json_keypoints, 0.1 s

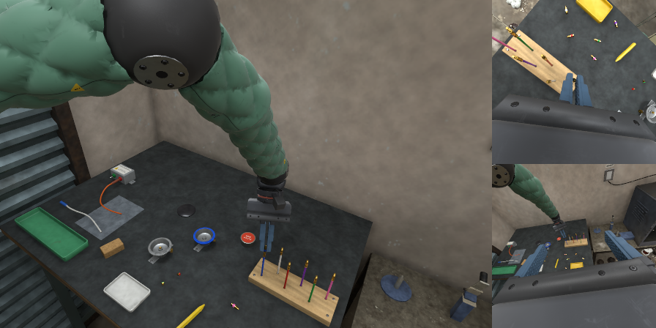R 635 -121 560, 53 78 -34, 84 -55 5, 110. L 788 343 142, -8 -49 -87, -98 19 -1, 7. Camera 648 -154 727, 12 83 -54, 99 -11 6
{"right": {"points": [571.3, -213.8, 601.1, 580.5, -85.0, 557.0, 689.1, -156.2, 563.2]}, "left": {"points": [798.0, 401.8, 245.7, 774.8, 345.2, 141.6, 801.0, 340.2, 141.9]}}

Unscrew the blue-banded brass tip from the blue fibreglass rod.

{"right": {"points": [571.7, -214.1, 601.2, 580.8, -85.2, 557.2, 689.4, -156.4, 563.2]}, "left": {"points": [765.3, 398.5, 245.8, 777.3, 338.6, 142.0, 796.0, 345.7, 142.0]}}
